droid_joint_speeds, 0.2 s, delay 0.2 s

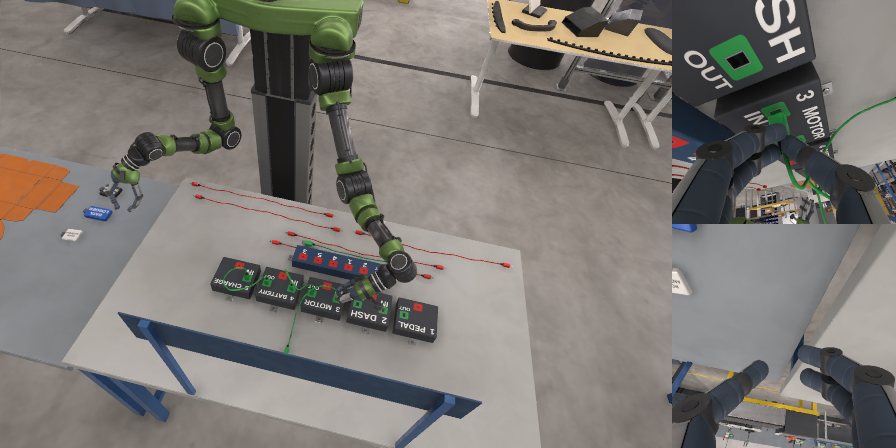R joints 25 -11 130 -19 -61 -121, 489 -406 108, 59 0 -81, -27 94 -19, 27, tips 0 -23 146, 12 21 147, -12 21 146. L joints 35 39 58 61 -93 137, 623 411 90, -9 -60 -80, 89 -40 20, 0, tips 0 6 145, 12 -6 146, -12 -10 148. Torso joints 638. Base. Camera 1242 441 1203, -63 -7 -78, -22 97 8

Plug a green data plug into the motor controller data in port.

[0.00, 0.01, 0.00, 0.00, 0.00, 0.00, 0.79, 0.000, 0.000, 0.000, 0.000, 0.000, 0.000, 0.000, 0.000, 0.000, 0.01, 0.00, -0.02, 0.00, 0.00, -0.01, 1.00, 0.000, -0.025, -0.017, 0.000, 0.020, -0.008, 0.000, 0.024, -0.014, -0.001, 0.000, 0.000, 0.00]
